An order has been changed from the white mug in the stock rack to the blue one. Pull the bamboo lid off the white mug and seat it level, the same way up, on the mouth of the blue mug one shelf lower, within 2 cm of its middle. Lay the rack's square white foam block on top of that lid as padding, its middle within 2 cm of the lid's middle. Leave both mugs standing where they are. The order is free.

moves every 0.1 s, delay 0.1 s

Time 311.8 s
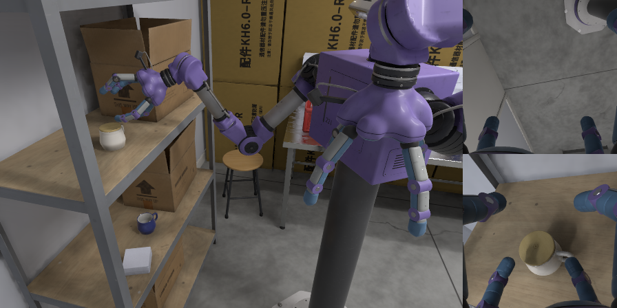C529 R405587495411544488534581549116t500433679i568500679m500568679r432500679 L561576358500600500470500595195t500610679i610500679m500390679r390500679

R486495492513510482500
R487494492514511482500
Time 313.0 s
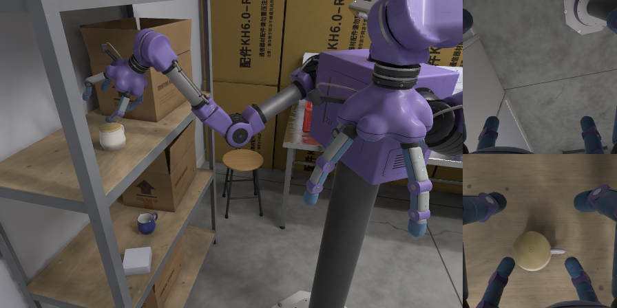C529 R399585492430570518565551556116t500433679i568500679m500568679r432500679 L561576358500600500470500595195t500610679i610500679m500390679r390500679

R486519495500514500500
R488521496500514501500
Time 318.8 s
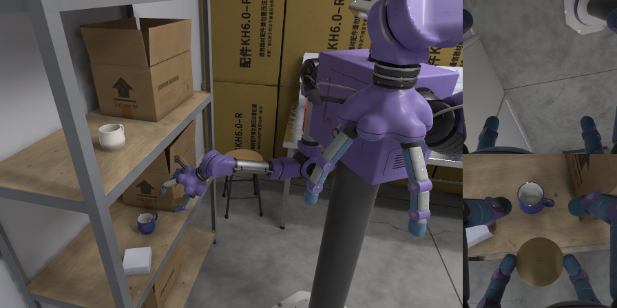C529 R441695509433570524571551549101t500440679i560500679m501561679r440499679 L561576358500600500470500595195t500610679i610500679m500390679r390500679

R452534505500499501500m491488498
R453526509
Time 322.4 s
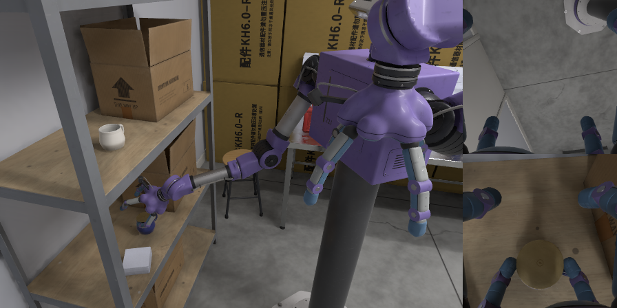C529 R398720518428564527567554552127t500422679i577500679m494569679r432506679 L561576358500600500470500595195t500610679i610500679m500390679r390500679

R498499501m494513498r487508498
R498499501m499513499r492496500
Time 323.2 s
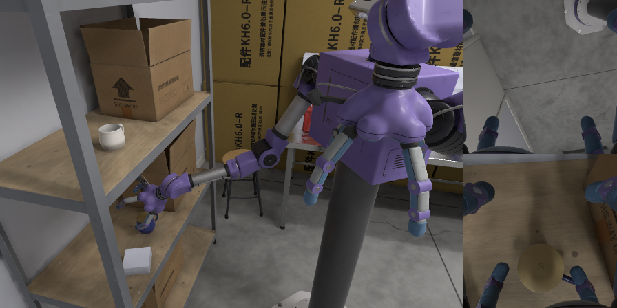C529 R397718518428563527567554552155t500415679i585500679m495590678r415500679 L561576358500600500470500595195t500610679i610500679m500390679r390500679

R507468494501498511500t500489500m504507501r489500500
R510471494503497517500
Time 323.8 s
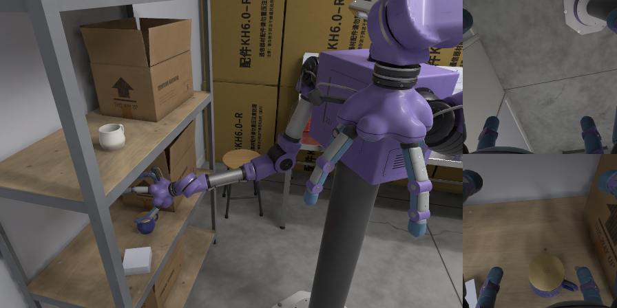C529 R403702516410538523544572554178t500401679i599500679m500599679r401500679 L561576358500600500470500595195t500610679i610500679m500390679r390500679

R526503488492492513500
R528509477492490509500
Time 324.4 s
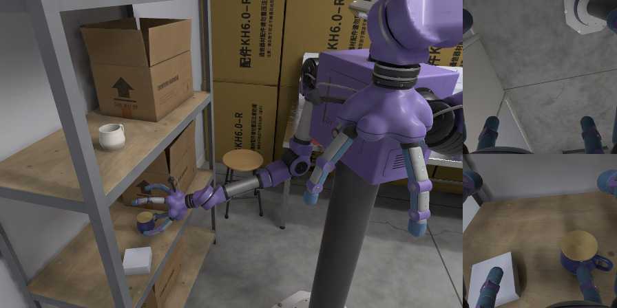C529 R415707497405530505528579554177t500401679i599500679m500599679r401500679 L561576358500600500470500595195t500610679i610500679m500390679r390500679

R491508440510491489500
R492506442509491489500
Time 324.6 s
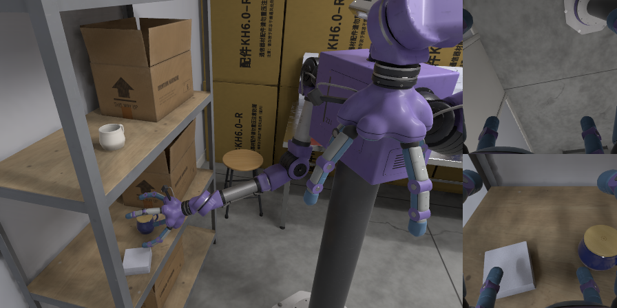C529 R413710484407536502530573562177t500401679i599500679m500599679r401500679 L561576358500600500470500595195t500610679i610500679m500390679r390500679

R493505456507493492500
R496503478503496496500
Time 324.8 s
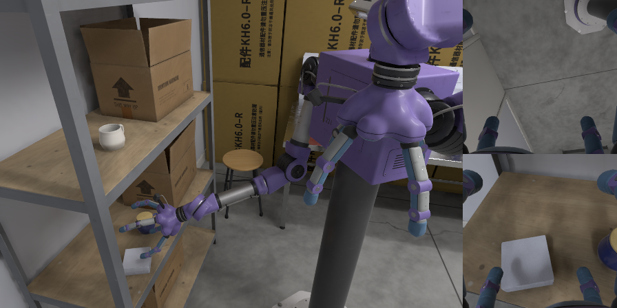C529 R412711472410543499531566568177t500401679i599500679m500599679r401500679 L561576358500600500470500595195t500610679i610500679m500390679r390500679

hold
hold
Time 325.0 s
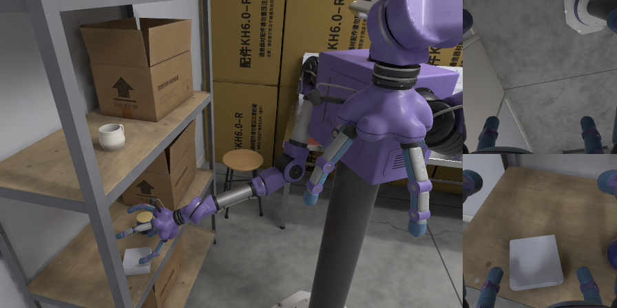C529 R411711469411545498531564570177t500401679i599500679m500599679r401500679 L561576358500600500470500595195t500610679i610500679m500390679r390500679

hold
R491507497501499499500
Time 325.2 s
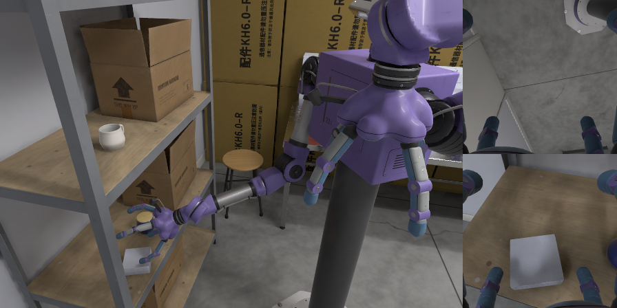C529 R411711469411545498531564570177t500401679i599500679m500599679r401500679 L561576358500600500470500595195t500610679i610500679m500390679r390500679

R482514493502499498500
R479520492
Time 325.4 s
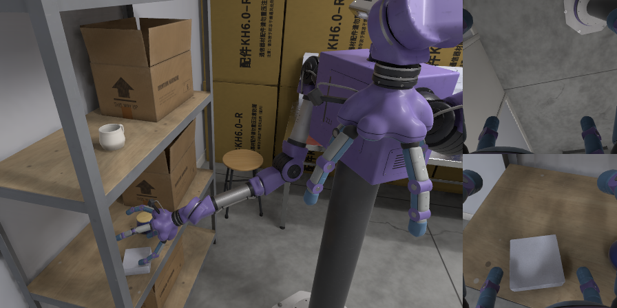C529 R409714468411546498531563571177t500401679i599500679m500599679r401500679 L561576358500600500470500595195t500610679i610500679m500390679r390500679

R483525494500500499500
R490525497
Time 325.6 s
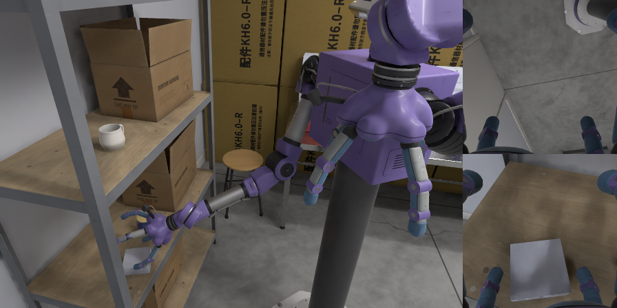C529 R404718466411546498531563571177t500401679i599500679m500599679r401500679 L561576358500600500470500595195t500610679i610500679m500390679r390500679

R495522498500500499500
R498517499
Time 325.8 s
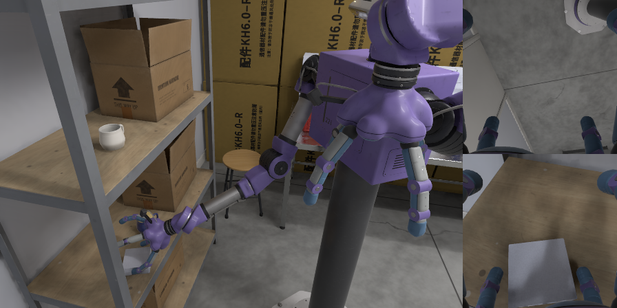C529 R402724466411546498531563571177t500401679i599500679m500599679r401500679 L561576358500600500470500595195t500610679i610500679m500390679r390500679

R499512499
hold
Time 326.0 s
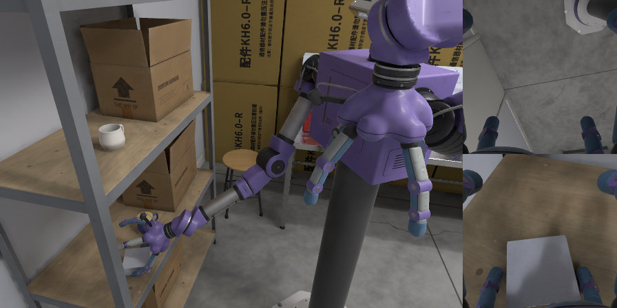C529 R402727465412547498532563571177t500401679i599500679m500599679r401500679 L561576358500600500470500595195t500610679i610500679m500390679r390500679

hold
R500500500
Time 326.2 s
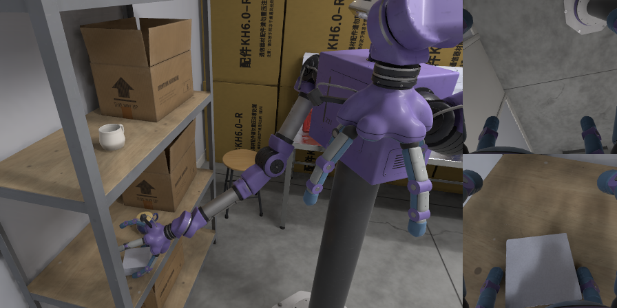C529 R402728465412547498532563571177t500401679i599500679m500599679r401500679 L561576358500600500470500595195t500610679i610500679m500390679r390500679

Rt500506500i495500500m500495500r506500500
Rt500512500i489500500m500489500r512500500
Ri489500500m500489500r512500500
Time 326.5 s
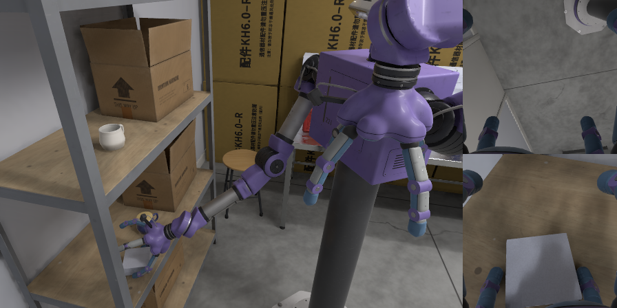C529 R402728465412547498532563571176t500402679i598500679m500598679r402500679 L561576358500600500470500595195t500610679i610500679m500390679r390500679

Rt500508500i489500500m500489500r512500500
Rt500504500i489500500m500490500r505500500
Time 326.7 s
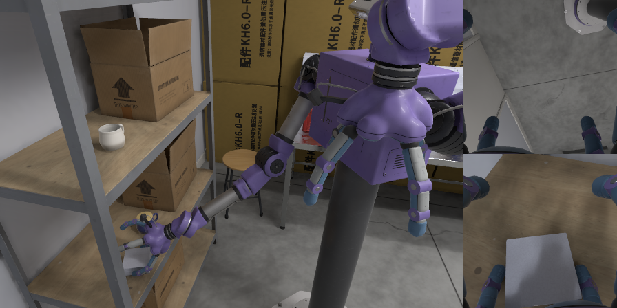C529 R402728465412547498532563571159t500411679i590500679m500590679r411500679 L561576358500600500470500595195t500610679i610500679m500390679r390500679

Rt500503500i496500500m500496500r501500500
Rt500505500i495500500m499502500r499501500
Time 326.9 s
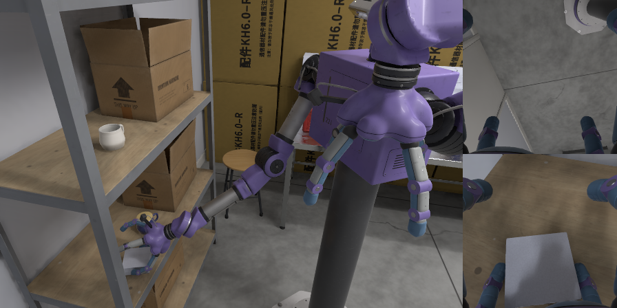C529 R402728465412547498532563571151t500414679i584500679m501585679r415499679 L561576358500600500470500595195t500610679i610500679m500390679r390500679

Rt500496500i498500500m499498500r503501500
Rt500498500i493500500m499492500r509501500
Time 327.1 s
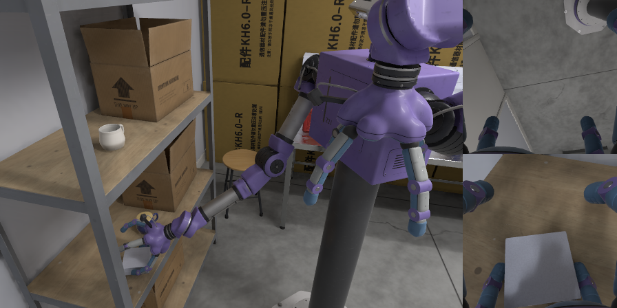C529 R402728465412547498532563571149t500416679i582500679m501585679r414499679 L561576358500600500470500595195t500610679i610500679m500390679r390500679

Rt500501500i489500500m500485500r514500500
Rt500506500i489500500m499486500r514501500
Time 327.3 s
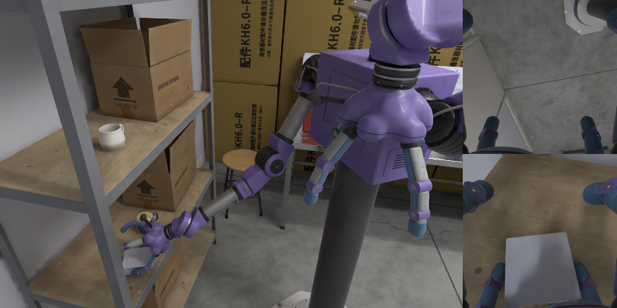C529 R402728465412547498532563571151t500414679i579500679m501584679r415499679 L561576358500600500470500595195t500610679i610500679m500390679r390500679

Rr512502501
hold
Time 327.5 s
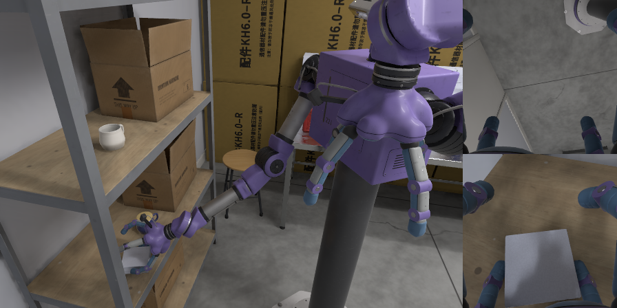C529 R402728465412547498532563571143t500417679i572500679m503579679r420496679 L561576358500600500470500595195t500610679i610500679m500390679r390500679

R500498500t500502500i509500500m496501500r500505500
R499495500i510500500m495502500r498506500
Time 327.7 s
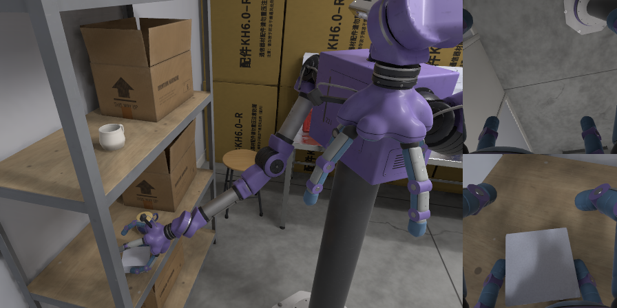C529 R402728465412547498532563571139t500419679i569500679m504578679r422496679 L561576358500600500470500595195t500610679i610500679m500390679r390500679

R500490500m494502500
R500487500r500504500
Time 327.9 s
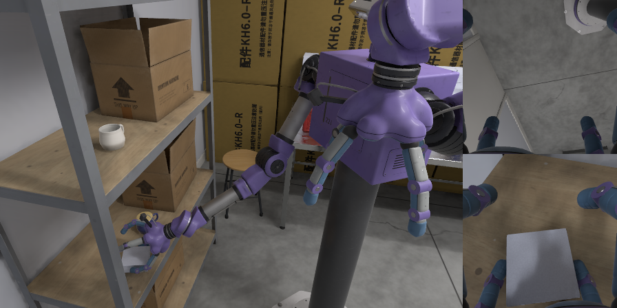C529 R402727465412547498532563571140t500420679i575500679m502580679r420498679 L561576358500600500470500595195t500610679i610500679m500390679r390500679

R500483500r501503500
R500481500m497498500r502503500
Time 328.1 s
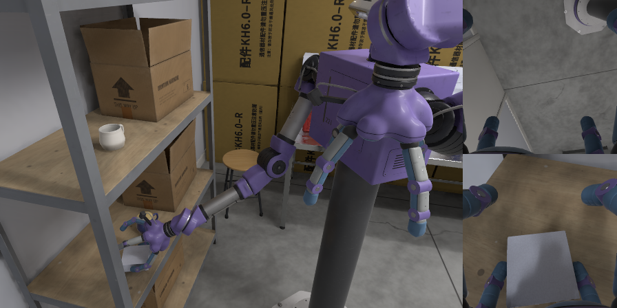C529 R402724465412547498532563571141t500421679i578500679m500582679r418500679 L561576358500600500470500595195t500610679i610500679m500390679r390500679

R501488500m498497500r503502500
hold
